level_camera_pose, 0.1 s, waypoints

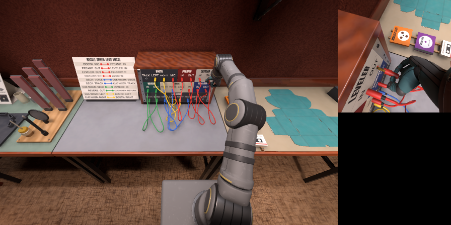R 233 491 662, -50 69 52, 76 64 -10, 1, tips 15 31 90, 15 51 91, 5 38 53. Base. Head 0 49. Camera 710, 0 75 66, 100 0 0
R558623415450569552576564490001t500500500i500500500m500500500 B500500500 E500500

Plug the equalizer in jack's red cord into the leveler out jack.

R559622416452565558575565490001t500504498i501496498 E501500
